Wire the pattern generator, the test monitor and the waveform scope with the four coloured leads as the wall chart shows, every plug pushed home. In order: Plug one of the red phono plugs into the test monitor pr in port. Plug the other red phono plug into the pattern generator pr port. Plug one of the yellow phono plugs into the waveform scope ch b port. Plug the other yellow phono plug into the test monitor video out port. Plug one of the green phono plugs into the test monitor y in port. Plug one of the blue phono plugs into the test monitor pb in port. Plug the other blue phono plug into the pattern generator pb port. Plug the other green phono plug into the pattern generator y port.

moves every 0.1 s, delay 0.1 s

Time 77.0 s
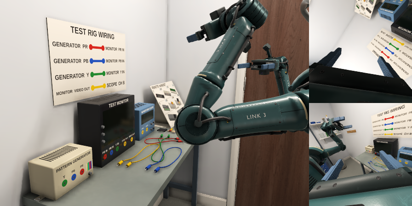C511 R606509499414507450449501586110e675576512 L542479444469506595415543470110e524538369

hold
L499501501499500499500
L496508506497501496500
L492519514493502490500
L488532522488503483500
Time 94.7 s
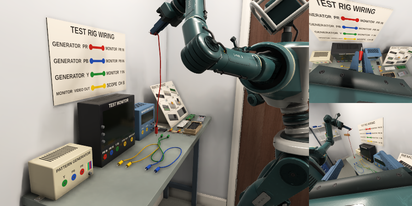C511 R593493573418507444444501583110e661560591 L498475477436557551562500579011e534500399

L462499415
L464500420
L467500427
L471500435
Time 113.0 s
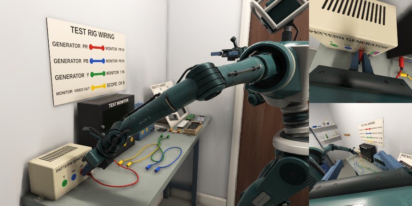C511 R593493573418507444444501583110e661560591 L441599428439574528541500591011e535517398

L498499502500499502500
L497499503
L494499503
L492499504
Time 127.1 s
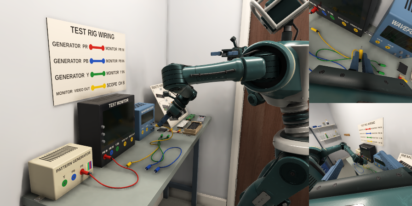C511 R593493573418507444444501583110e661560591 L508584520434575508514501599011e519518446

L496520558501517499500e506509535
L488517549500514500500e506507527
L483517536500510500500e506508520
L482517523500507500500e505508513
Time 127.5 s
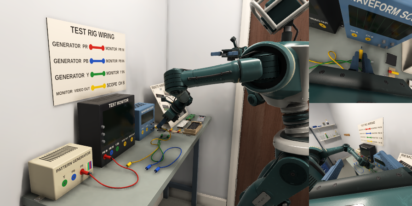C511 R593493573418507444444501583110e661560591 L505593542438575523535501594011e521523462

L484514512501504500500e503506506
L487510505
L492506503
L497503501
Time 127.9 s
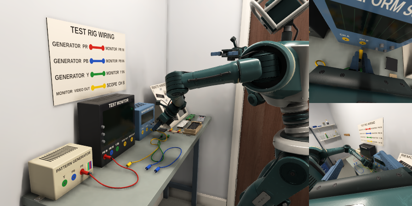C511 R593493573418507444444501583110e661560590 L499598547439575526540501592011e523525465

hold
hold
hold
L499499501
L497499502
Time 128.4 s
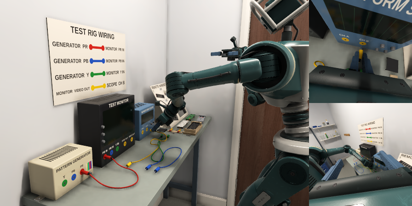C511 R593493573418507444444501583110e661560590 L499599548439575526540500592011e523526466

L495499503500500499500
L494499502
L494499502
L495500502
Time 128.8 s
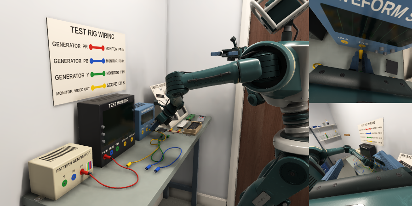C511 R593493573418507444444501583110e661560590 L497598549440575526540500592011e523526466

L494500502
L494500502
L492500503
L492500503
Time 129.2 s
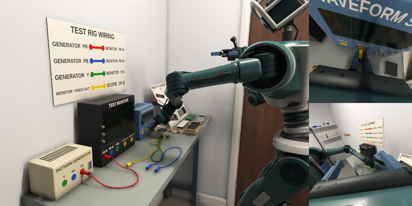C511 R593493573418507444444501583110e661560590 L496598549440576526540500592011e524526467

L492501503
L490501504
L488500504
L486500505
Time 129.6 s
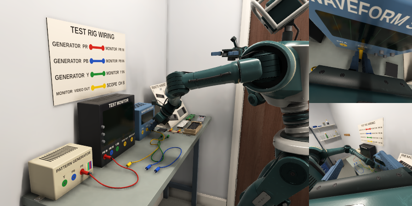C511 R594493573418507444444501583110e661560590 L495599550441577525540500592011e524526467

L484499506
L486499506
L484499506
L482499507
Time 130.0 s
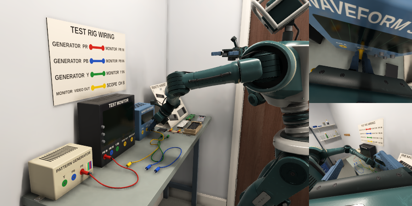C511 R594493573418507444444500583110e661560590 L494599550442577525540501592011e524526468

L481499507
L481499508
L482499507
L499502501500500500500
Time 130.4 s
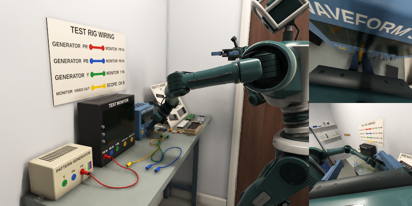C511 R594493573418507444444500583110e661560590 L492599551442578525540501592011e524526469

hold
L499502501
hold
hold
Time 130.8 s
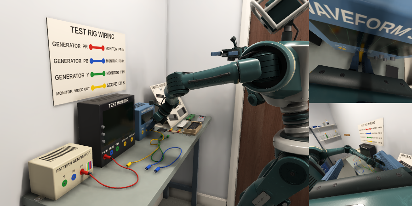C511 R593493573418507444444501583110e661560591 L492599551442578524540501592011e524526469

hold
L500501500
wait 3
L500501500500500500515
hold
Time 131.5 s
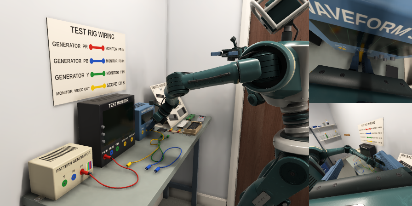C511 R593493573418507444444501583110e661560590 L492599551442578525540501592011e524526468

hold
hold
L500499500
L504494499
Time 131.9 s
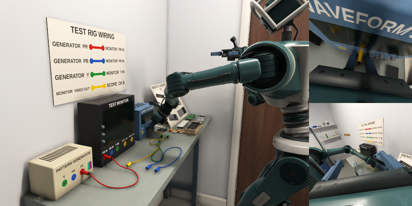C511 R593493573418507444444501583110e661560590 L492599551442578525540501592026e524526468

L507488496
L510481486500495500500
L510477474500490499500
L502481457500480499500e493490479
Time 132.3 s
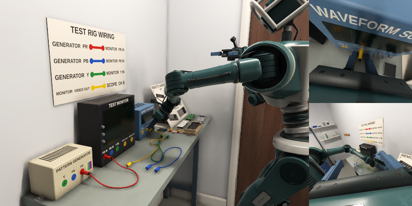C511 R593493573418507444444501583110e661560590 L495594548441578523538501593026e523524466

L491489442500471500500e494494476
L484497435499466500500e495497474
L482501435499465499500e497502476
L482502438499464499500e498501478
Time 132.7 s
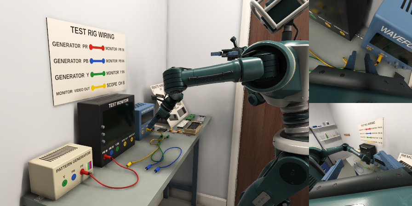C511 R593493573418507444444501583110e661560590 L493589526437578501502500600026e520521455

L482503439500464500500
L483503440500464500500
L484503440499464500500
L484503440499465500500e501501480
